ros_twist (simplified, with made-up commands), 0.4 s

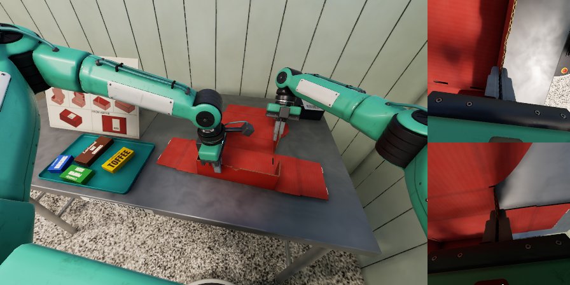R 667 -112 45, -53 2 -85, -3 -100 -1, 2. L 468 74 66, 0 -14 -99, -100 4 -1, 3. Base. Head 12 44. Camera 136 17 500, 70 15 -70, 21 -98 0

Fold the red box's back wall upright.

right_twist: {linear: {x: -0.018, y: -0.001, z: 0.016}, angular: {x: -0.01, y: -0.39, z: -0.01}}
right_gripper: {position: 0.000}
left_twist: {linear: {x: 0.000, y: 0.000, z: 0.000}, angular: {x: 0.00, y: 0.00, z: 0.00}}
left_gripper: {position: 0.000}
cmd_vel: {linear: {x: 0.000, y: 0.000}, angular: {z: 0.000}}
head: {pan: 0.00, tilt: 0.00}
